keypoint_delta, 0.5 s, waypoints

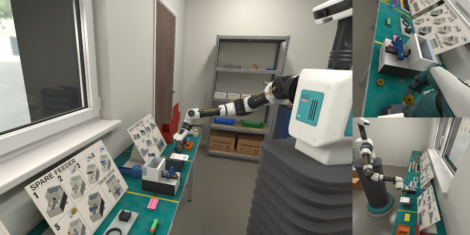R 48 529 1103, 0 100 0, -70 0 -72, 17, tips 14 31 124, 23 63 125, 5 62 125, -10 43 56, -22 42 51. Base. Camera 1424, 1 27 96, 100 -4 0

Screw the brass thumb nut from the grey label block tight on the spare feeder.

R464501404474500496529500505t502517495i499491497m500491496r500499500l501500500 B500500500
